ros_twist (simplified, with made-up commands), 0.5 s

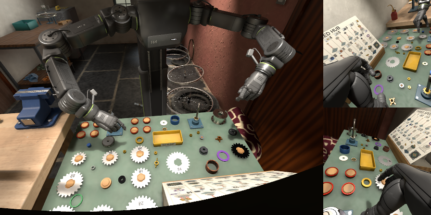R 432 -350 911, -24 25 -94, 71 71 0, 48, tips 12 -2 105, 12 81 105, 6 37 62, -8 33 55, -18 32 50. L 577 130 1041, -27 -21 -94, -62 79 1, 25, tips 13 -14 90, 13 -65 91, 5 -37 62, -9 -34 55, -18 -33 50. Base. Camera 910 -321 1404, -70 27 -66, 36 93 0

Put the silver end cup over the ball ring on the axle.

right_twist: {linear: {x: 0.001, y: -0.113, z: -0.086}, angular: {x: 0.00, y: 0.00, z: 0.01}}
right_gripper: {position: 0.048}
right_thumb: {thumb_x: 0.000, thumb_y: 0.000, thumb_z: 0.000}
right_index: {index_x: 0.000, index_y: 0.000, index_z: 0.000}
right_middle: {middle_x: 0.000, middle_y: 0.000, middle_z: 0.000}
right_ring: {ring_x: 0.000, ring_y: 0.000, ring_z: 0.000}
right_little: {little_x: 0.000, little_y: 0.000, little_z: 0.000}
left_twist: {linear: {x: 0.000, y: -0.001, z: 0.000}, angular: {x: 0.00, y: 0.00, z: 0.00}}
left_gripper: {position: 0.025}
left_thumb: {thumb_x: 0.000, thumb_y: 0.000, thumb_z: 0.000}
left_index: {index_x: 0.000, index_y: 0.000, index_z: 0.000}
left_middle: {middle_x: 0.000, middle_y: 0.000, middle_z: 0.000}
left_ring: {ring_x: 0.000, ring_y: 0.000, ring_z: 0.000}
left_little: {little_x: 0.000, little_y: 0.000, little_z: 0.000}
cmd_vel: {linear: {x: 0.000, y: 0.000}, angular: {z: 0.000}}
